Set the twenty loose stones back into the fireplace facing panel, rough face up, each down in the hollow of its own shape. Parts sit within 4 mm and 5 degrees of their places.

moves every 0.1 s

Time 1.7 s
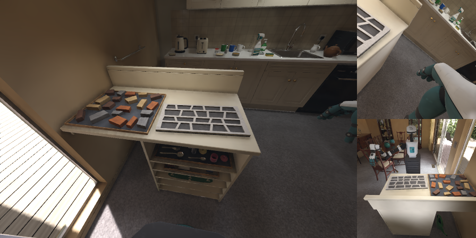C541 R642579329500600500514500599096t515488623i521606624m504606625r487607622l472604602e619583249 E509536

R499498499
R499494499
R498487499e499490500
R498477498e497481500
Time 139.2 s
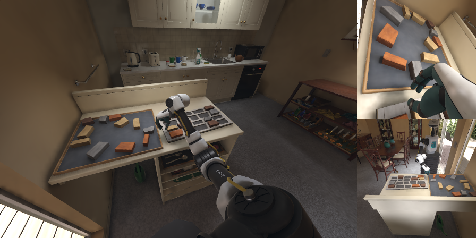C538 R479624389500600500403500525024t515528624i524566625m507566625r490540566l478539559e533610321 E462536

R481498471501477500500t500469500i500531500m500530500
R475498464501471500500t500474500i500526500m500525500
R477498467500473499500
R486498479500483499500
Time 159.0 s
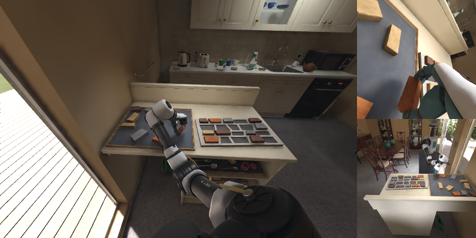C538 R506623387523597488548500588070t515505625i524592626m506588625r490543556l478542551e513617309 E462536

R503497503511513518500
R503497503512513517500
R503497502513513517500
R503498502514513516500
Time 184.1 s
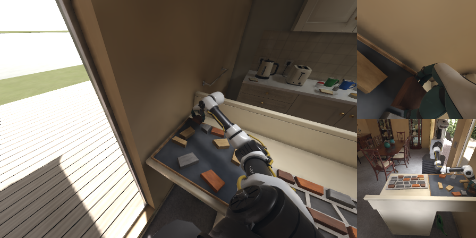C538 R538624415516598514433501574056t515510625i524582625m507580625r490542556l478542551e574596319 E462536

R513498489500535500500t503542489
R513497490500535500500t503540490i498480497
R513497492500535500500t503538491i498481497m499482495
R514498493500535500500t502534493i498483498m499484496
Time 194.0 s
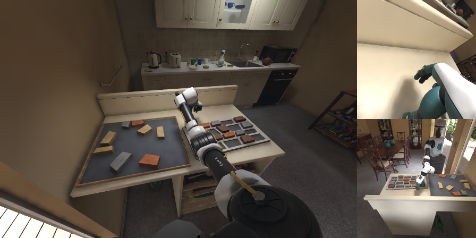C538 R529624430500600500552500586073t515503624i524591625m506591626r490541566l479539559e529596330 E462536

B500497574
B500497579
B499497582
B499498582
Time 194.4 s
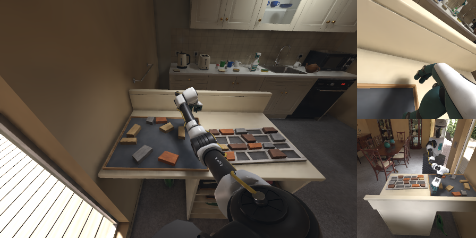C538 R529624430500600500552500586073t515503624i524591625m506591626r490541566l479539559e529596330 E462536

B499497581
B500497575
B500497570
B500498561
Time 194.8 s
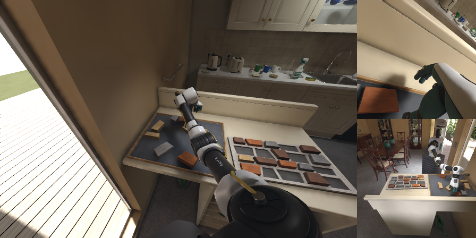C538 R529624430500600500552500586073t515503624i524591625m506591626r490541566l479539559e529596330 E462536

B499499552
B499499540
B500499528
B500499515
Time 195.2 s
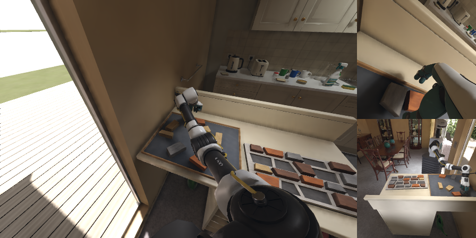C538 R529624430500600501552500586073t515503624i524591625m506591626r490541566l479539559e529596330 E462536

hold
hold
hold
hold
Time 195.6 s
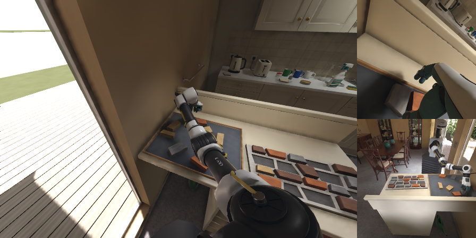C538 R529624430500600500552500586073t515503624i524591625m506591626r490541566l479539559e529596330 E462536

hold
R496501499
R493505501
R492511501
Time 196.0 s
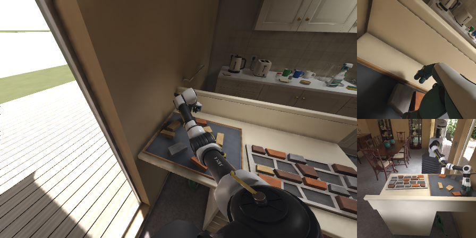C538 R527626430500600500551500586073t515503624i524591625m506591626r490541566l479539559e528596330 E462536

R494515500
R497517499500500500500
R499516499
R500514498
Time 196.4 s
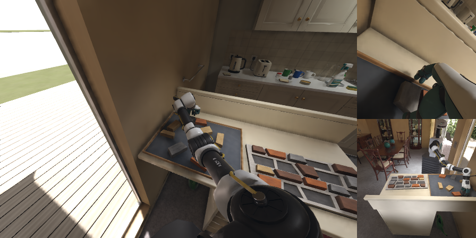C538 R526633431500600500552500586073t515503624i524591625m506591626r490541566l479539559e526596330 E462536

R499510498
R500505498
hold
R500498498
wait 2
Rt500511500i500488500m500488500
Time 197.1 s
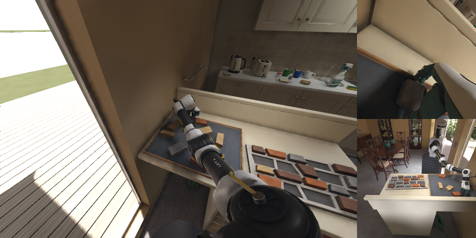C538 R526636431500600500552500586073t515503624i524591625m506591626r490541566l479539559e526597329 E462536

Rt500512500
Rt500511500i500488500m500488500
Rt500505500i500499500m500496499
Rt501523497i499492499m500489497r500500498l500500498
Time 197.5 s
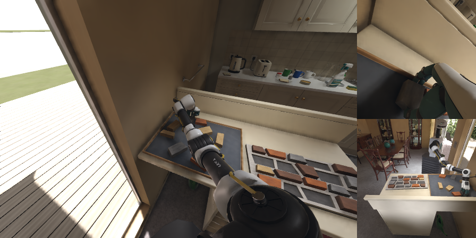C538 R526636431500600500552500586057t515510625i524580626m506583626r490541566l479539559e526597329 E462536

Rt503540490i499484497m500481494r500500497
R500495498t504545487i498481496m500478493l501500497
R500491498t504546485i498477495m499474492r500500497
R500483498m499473492r500500497l501501498
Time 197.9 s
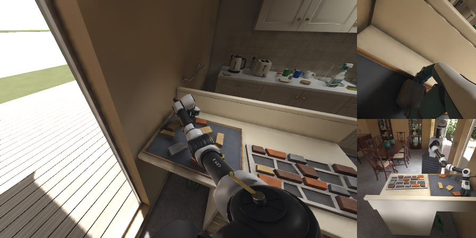C538 R526635430500600500551500586053t516513625i523580625m506583626r490540562l479539556e526597329 E462536

R500473498t503543487i498478496m499474493l500500498
R500470497500502500500t502539489i499480497m500477494r500500497l500500498
R500476494500505500500t501535491i499483497m500480495l500500498
R499484489500511500500t501530494i499486498m500482496r500501497l500501498
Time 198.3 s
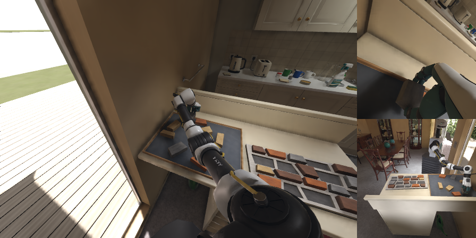C538 R526626429500600500555500583054t515512625i524579625m507582626r490540559l479540554e526595330 E462536

R498490484500518500500t500526495i499488498m499484496l500501498
R497493478500525500500t501523496i499490499m499486497r500501498l500501498
R497495473500531500500t500522497i499491499
R497496472500532499500t501524496i499490499r499501499l500501499
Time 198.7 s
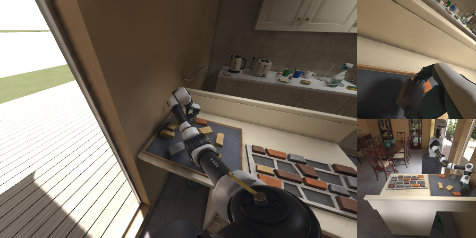C538 R525624421500600501581500559055t515511625i524579625m506582626r490541557l478541552e522596329 E462536

R498497475499530499500t501531494i499486498m500482496
R498497480499524500500t502537491i499483497m500480495r499501499
R499498485499517500500t503540490i499482497m499478494r500501499
R500497491500509500500m499478494
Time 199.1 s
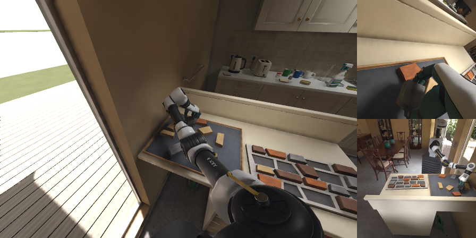C538 R525624414500600500595500532054t515512625i524579625m506582626r490542556l478542551e518595329 E462536

Rt503539490
Rt503538490i498483497m499479494
Rt503536491i498484497m499480495
Rt502534492i498485497m499481495
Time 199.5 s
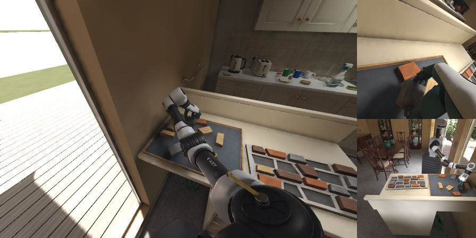C538 R525624414500600500595500531054t515512624i523579625m506582626r490543556l478542551e518595329 E462536

Rt502532493i499486498m500482496
Rt502531494i499487498 B497502494
Rt502530494m500483496 B493505482
R500497497 B487508468
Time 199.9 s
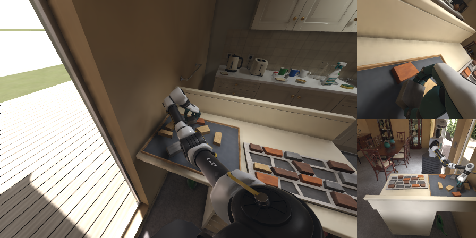C538 R525624413500600500595500531054t515512625i524579625m506582626r490543556l478542551e517595329 E462536

Rt501529494 B482511456
B476515446
B472518436
Rt501530494 B470520428
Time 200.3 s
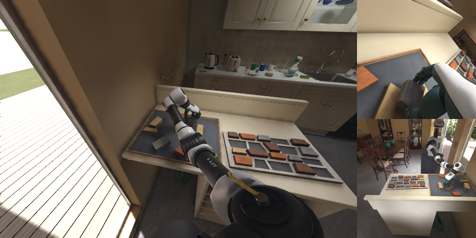C538 R525624413500600500595500531054t515511624i524579625m506582626r490543556l478542551e515595330 E462536

B468522422
B467523419
B467523418
B468523419
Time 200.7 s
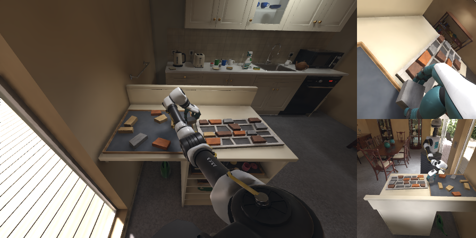C538 R524624414500600500595500531054t515511624i523579625m506582626r490543556l478542551e514595331 E462536

B468522422
B470520429
B474517438
B478515447
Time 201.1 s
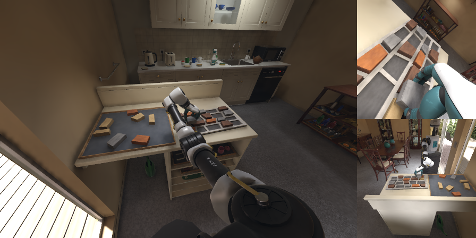C538 R524624415500600500595500531054t515511624i523579625m506582626r490543556l478542551e515595332 E462536

B483512457
B488508470
B493504484
hold
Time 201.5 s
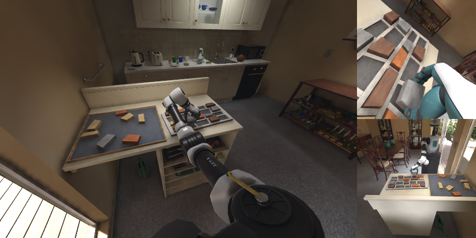C538 R525624415500600500595500531054t515511624i523579625m506582626r490543556l478542551e517595330 E462536

hold
hold
hold
hold
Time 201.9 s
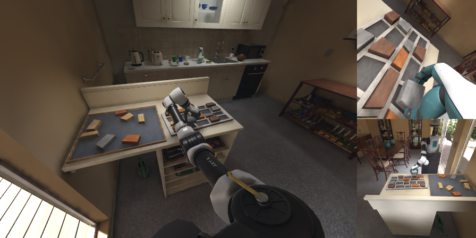C538 R525624414500600500595500531054t515511624i523579625m506582626r490543556l478542551e517595329 E462536

hold
hold
hold
hold
R502500499
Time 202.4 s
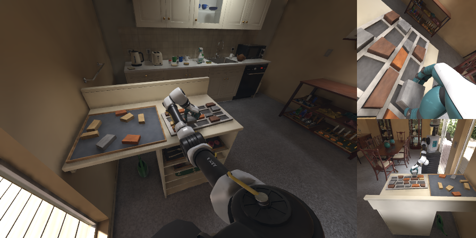C538 R525624414500600500595500531054t515511624i523579625m506582626r490543556l478542551e517595329 E462536

R504504500
R504510500
R502513500
R501514499
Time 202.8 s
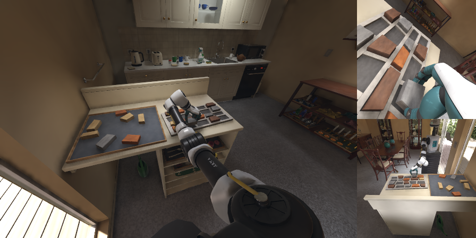C538 R526628415500600500595500531054t515511624i523579625m506582626r490543556l478542551e518596329 E462536

R500511498
R500509498
R500507498
R500506498
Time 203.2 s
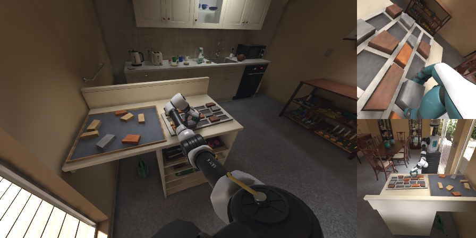C538 R526633415500600500595500531054t515511624i523579625m506582626r490543556l478542551e518597328 E462536

R500505498
hold
R500499498
hold
hold
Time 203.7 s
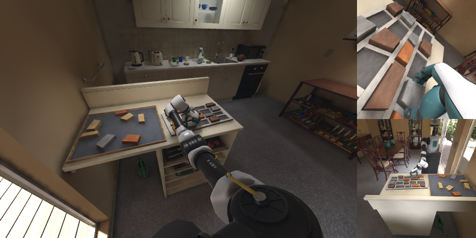C538 R526635415500600500595500531054t515511624i523579625m506582626r490543556l478542551e518598328 E462536

R500499499t501516498i500493499m500491498
Rt501500500i500499500m500499500
Rt500498500i500502500m500502500
Rt500496500i500504500m500504500
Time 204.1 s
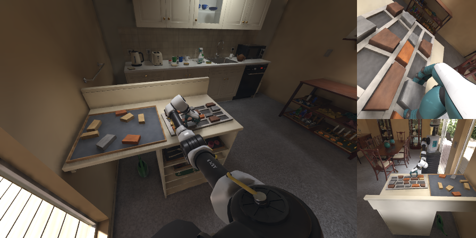C538 R526635415500600500595500531058t515509624i524580625m506583626r490543556l478542551e518597328 E462536

R499498498t500494500i500508500m500508500r500499502l500499501
Rt500495500r500497503l500500503
Rt500496500m500501500r500498506l500499503
Ri500501500r500499504l501498506
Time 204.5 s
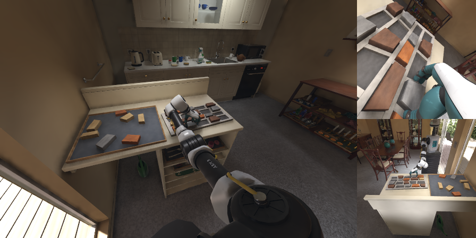C538 R526635415500600500595500531066t515507625i524587625m506589626r490540560l478541554e518597328 E462536

R499496498
R499493498r500500502l500500503
R500486498r500500502l500500502
R500479498r500500502
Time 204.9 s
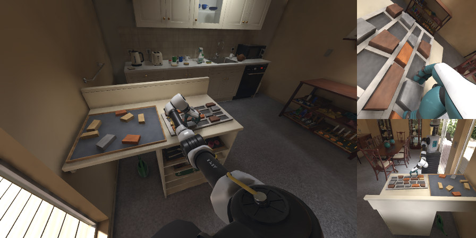C538 R526632415500600500595500531068t515505625i524587625m506588626r490540563l478540558e518597328 E462536

R494476500500497500500t500487499i500512500m500512499r500500502
R483478502500492500500t500487500i500514500m500514500r500500502l501500501
R473483503500487500500t500490500r500500502
R469488503500485500500m500505500
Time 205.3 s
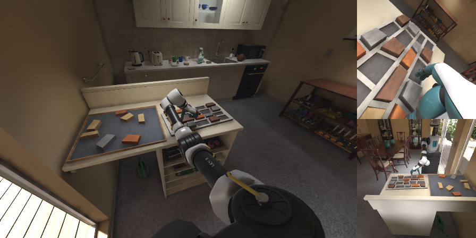C538 R519625416500600500591500542094t515492624i524601625m506601626r490540565l479539559e515595329 E462536

R476492502500488500500
R487494501
hold
hold
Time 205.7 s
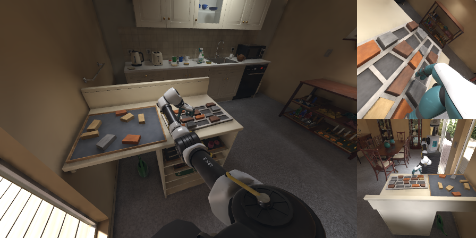C538 R514624417500600500587500550095t515492624i524601625m506602626r490540566l479539560e512594328 E462536

R500499498
hold
hold
B501499503
B506496513
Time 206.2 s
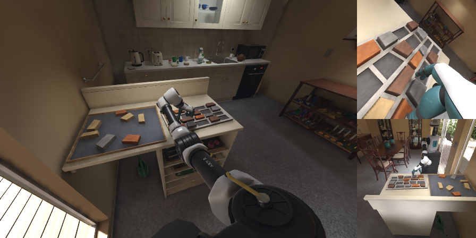C538 R514624417500600500587500549095t515492624i524601625m506602626r490540566l479539560e512594328 E462536

B512492528
B518487544
B524484556
B529481566
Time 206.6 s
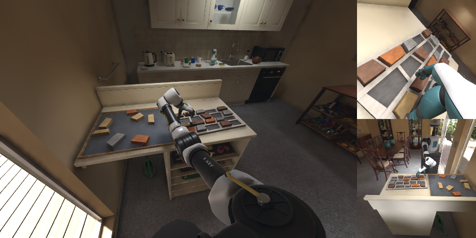C538 R514624418500600500587500549095t515492624i524601625m506602626r490540566l479539560e512594329 E462536

B532480572
B533479577
B533479577
B532480575
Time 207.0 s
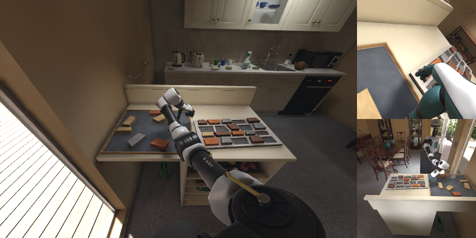C538 R514624417500600500587500549095t515492624i524601625m506602626r490540566l479539560e512594328 E462536

B528482567
R501497497501500500500 B524484558
B519487545
B514491531
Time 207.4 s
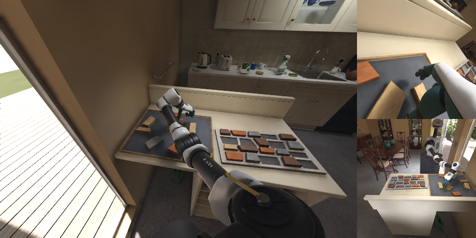C538 R514624416500600500587500549095t515492624i524601625m506602626r490540566l479539560e513595327 E462536

B507496516
hold
hold
hold
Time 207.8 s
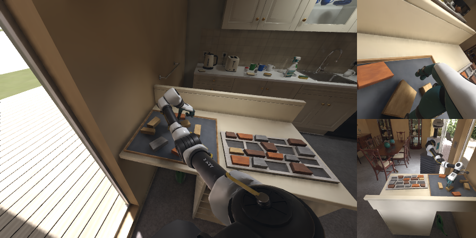C538 R514624417500600500587500549095t515492624i524601625m506602626r490540566l479539560e513595328 E462536

hold
hold
R499499500
hold
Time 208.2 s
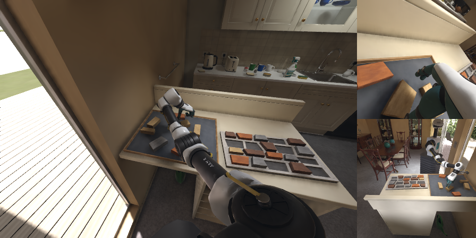C538 R514624417500600500587500549095t515492624i524601625m506602626r490540566l479539560e512594328 E462536

hold
hold
hold
R499503499500499500500
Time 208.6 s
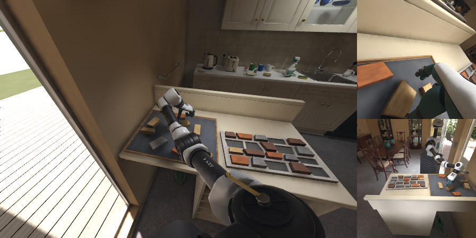C538 R514624417500600500587500549095t515492624i524601625m506602626r490540566l479539560e512594328 E462536

R498507499500498500500
R497513499500498500500
R498515499500498500500
R499518498
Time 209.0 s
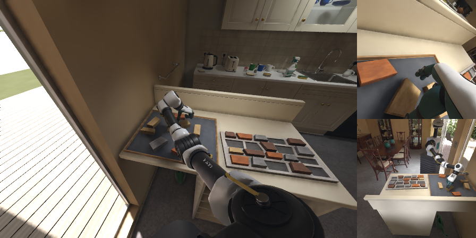C538 R513629417500600500586500551095t515492624i524601625m506602626r490540566l479539560e512596327 E462536

R500517498
R500514498
R500510498
R500505498
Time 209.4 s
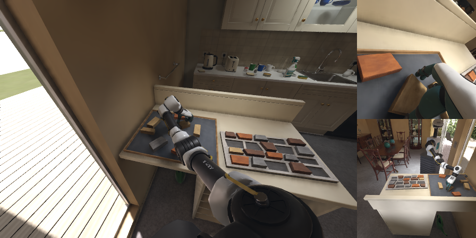C538 R513636417500600500585500552095t515492624i524601625m506602626r490540566l479539560e513598326 E462536

hold
hold
hold
Rt500511500i500488500m500489500
hold
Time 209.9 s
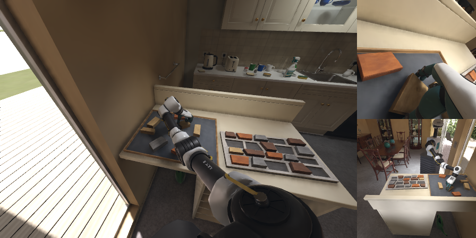C538 R513636417500600500585500552083t515498625i524595626m506596626r490540566l479539560e513598326 E462536

Rt500510500i500490500m500489500
Rt500497500i500505500
Rm500499500
Rt501519500i499490500m500493499r500500499l500500499
Rt502539497i499478500m500484497r500500497l500500497
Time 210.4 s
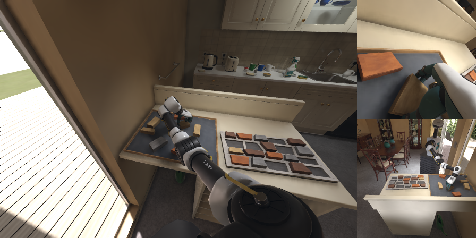C538 R513636417500600500585500552076t515501625i524593626m506590625r490540565l479539559e513598326 E462536

Rt503551491i498472498m499477495
R500495499m499476495r500500497
R500491499r500500497l501501498
R500483498i499474499l501501498
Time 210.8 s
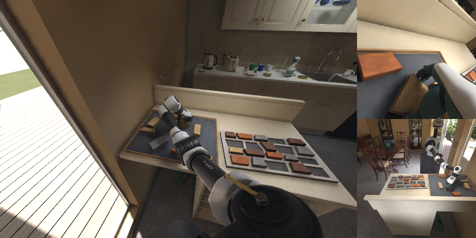C538 R513635417500600500585500552074t515502625i523593625m506590625r490540561l479540556e513598326 E462536

R500473498r500500497l501501498
R501469498501498500500r500500497l500500498
R502473498501495500500
R505482495500489500500r500501497l500500498
